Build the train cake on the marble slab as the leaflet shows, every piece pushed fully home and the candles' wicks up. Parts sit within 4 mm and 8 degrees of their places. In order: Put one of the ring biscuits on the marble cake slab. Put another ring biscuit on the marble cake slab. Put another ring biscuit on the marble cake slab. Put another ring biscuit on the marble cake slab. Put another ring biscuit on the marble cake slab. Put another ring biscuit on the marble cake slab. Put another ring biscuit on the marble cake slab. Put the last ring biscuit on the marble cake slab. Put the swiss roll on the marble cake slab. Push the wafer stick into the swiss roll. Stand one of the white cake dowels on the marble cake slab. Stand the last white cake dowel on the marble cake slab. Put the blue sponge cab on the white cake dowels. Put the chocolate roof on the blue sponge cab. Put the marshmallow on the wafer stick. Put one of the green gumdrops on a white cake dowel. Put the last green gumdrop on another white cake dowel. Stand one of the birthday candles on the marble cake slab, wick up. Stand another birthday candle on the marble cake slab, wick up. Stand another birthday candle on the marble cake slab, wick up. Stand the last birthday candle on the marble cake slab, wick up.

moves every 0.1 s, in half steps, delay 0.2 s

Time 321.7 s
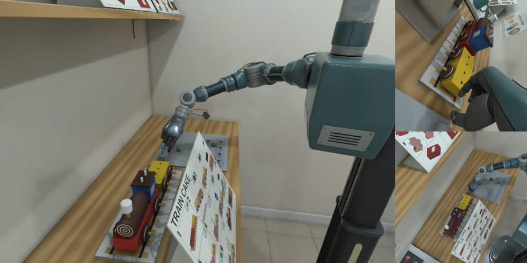C525 R477626480469595507477500403016t515525624i515569625m507544574r490540566l479539560e570551510

R520538599498518494500
R519536597500518496500
R516530580500514496500
R513522558500510496500
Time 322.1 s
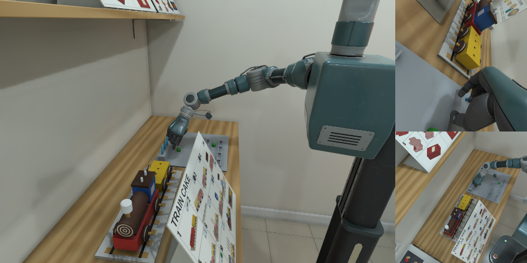C525 R481635501474596509465500406016t515525624i515569625m507544574r490540566l479539560e573556510

R507510529
hold
R501498497
hold
